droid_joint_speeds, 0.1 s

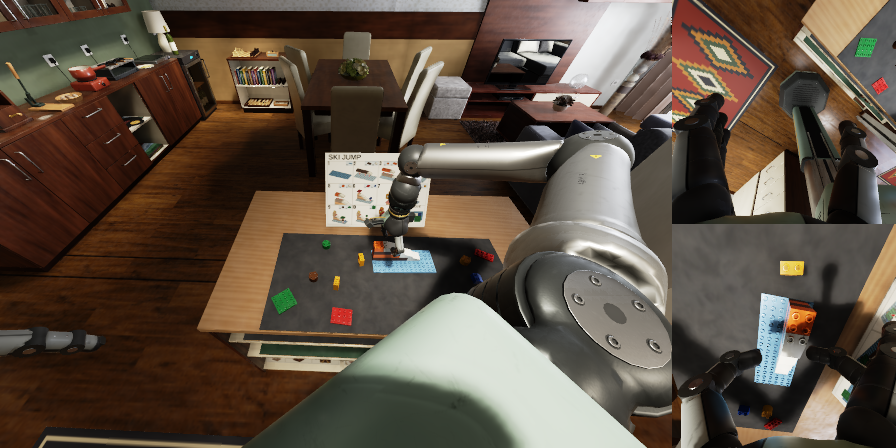R joints 99 79 -116 112 -73 -4 141, 407 -439 120, 0 1 -100, 95 -32 0, 46, tips 0 -32 129, 23 102 129, 0 31 131, -23 101 131. L joints -10 135 41 137 -66 45 -102, 351 249 418, 0 0 -100, 0 -100 0, 126, tips 0 76 145, 23 -74 147, 0 -74 147, -23 -74 147. Torso joints 818. Base. Head -33 48. Camera 119 -44 723, 56 -36 -74, -54 -84 0

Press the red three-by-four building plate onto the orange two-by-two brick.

[0.03, -0.12, 0.03, 0.40, -0.08, -0.08, -0.92, 0.63, 0.000, 0.000, 0.000, 0.000, 0.000, 0.000, 0.000, 0.000, 0.000, 0.000, 0.014, -0.018, 0.00, 0.00, 0.00, 0.00, 0.00, 0.00, 0.01, 0.00, 0.000, 0.000, 0.000, 0.000, 0.000, 0.000, 0.000, 0.000, 0.000, 0.000, 0.000, 0.000, 0.001, 0.000, 0.000, 0.00, 0.00, 0.00]
